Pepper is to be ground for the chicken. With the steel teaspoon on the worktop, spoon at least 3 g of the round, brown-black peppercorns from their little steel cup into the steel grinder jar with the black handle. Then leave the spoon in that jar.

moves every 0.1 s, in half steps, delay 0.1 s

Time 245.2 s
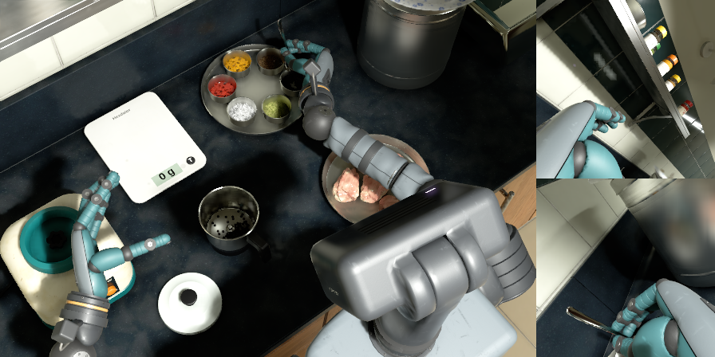C560 R512792494436530571575506566002t515537625i524553626m506555625r490542558l479541552e573777399 L453735375576486563565523427096t515512623i521394624m504394625r487393622l472396602e472791293

R501524498502500501500e481512485
R504534497t503508497m500497499e474516480
R502538496500498500500e480514483
R502532496498494499500e487510486
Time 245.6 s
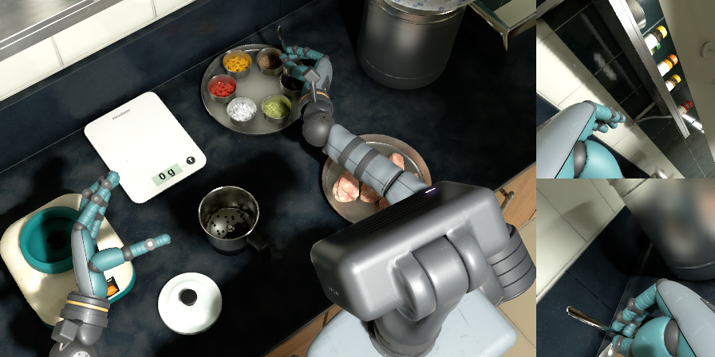C560 R512799494435529570575506566002t516537624i524553626m506555625r490542558l479541552e569780395 L453736375576486563565523427096t515512623i521394624m504394625r487393622l472396602e472791293

R503524495497484496500e503508490
R501510494498474495500
R502502492497468494500
R502500492493466492500
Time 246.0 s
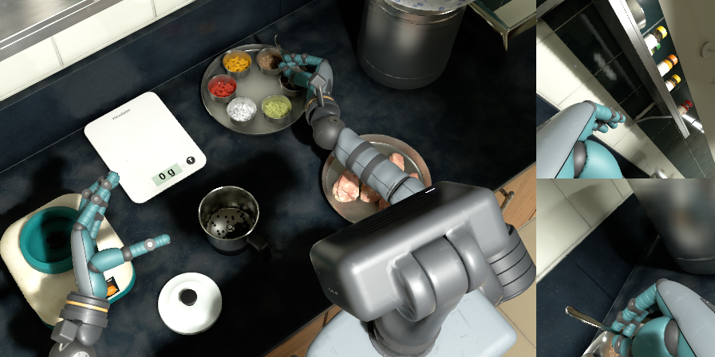C560 R511802492423534555560505580002t516537624i524553626m506555625r490542558l479541552e574781395 L453735375576486563565523427096t515512623i521394624m504394625r487393622l472396602e472791293

R499500493493466487500
R497498496494466486500
R497496496495466484500t499504499m500498499
R498498495493468483500
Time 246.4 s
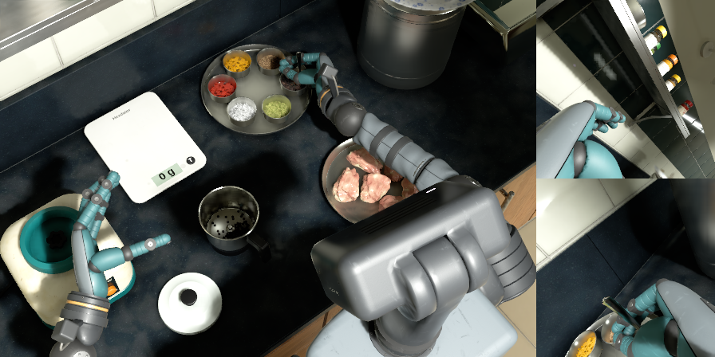C560 R510803491417544535541503591000t517541623i523551625m506552624r490542558l479541552e584773402 L453736375576486563565523427096t515512623i521394624m504394625r487393622l472396602e472791293

R500498496494476486500
R502498496497488492500
hold
hold
